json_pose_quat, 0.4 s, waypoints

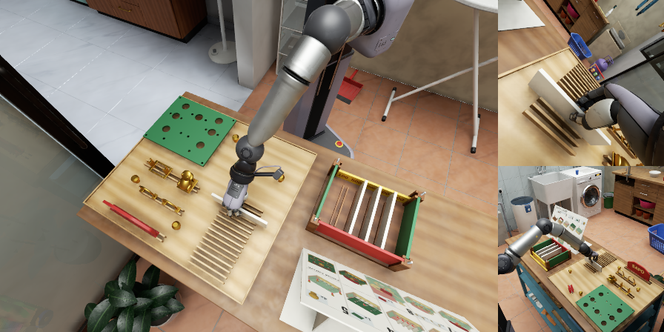R 294 -670 61, 1 1 -100, 47 -88 0, 3, tips 12 32 104, 20 47 105, 5 48 105, -9 34 51. Base. Camera 521 -757 748, -42 24 -88, 53 85 -3
{"arm": {"position": [0.294, -0.670, 0.061], "rotation": [0.002, -0.970, -0.244, -0.003], "gripper": 0.003, "thumb": [0.012, 0.032, 0.104], "index": [0.020, 0.047, 0.105], "middle": [0.005, 0.048, 0.105], "ring": [-0.009, 0.034, 0.051]}, "base": [0.000, 0.000, 0.000]}

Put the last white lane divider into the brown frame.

{"arm": {"position": [0.314, -0.630, 0.125], "rotation": [0.003, -0.935, -0.355, -0.003], "gripper": 0.000, "thumb": [0.014, 0.048, 0.097], "index": [0.018, 0.039, 0.102], "middle": [0.004, 0.040, 0.102], "ring": [-0.009, 0.035, 0.049]}}
